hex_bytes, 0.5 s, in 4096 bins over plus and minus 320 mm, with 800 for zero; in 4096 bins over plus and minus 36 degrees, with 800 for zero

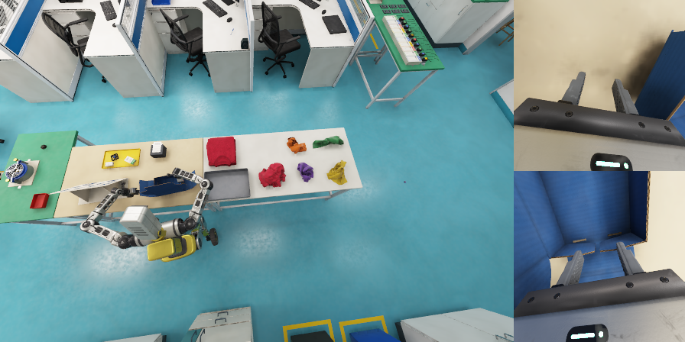R -631 1599 484, -15 99 -2, -28 -3 96, 58. L -1011 1641 369, 30 94 17, 92 -33 22, 47. Base. Camera 1682, 3 94 34, 100 -4 0

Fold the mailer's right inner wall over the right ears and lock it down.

8008008008008008007918269A377F7664987FF917800800800
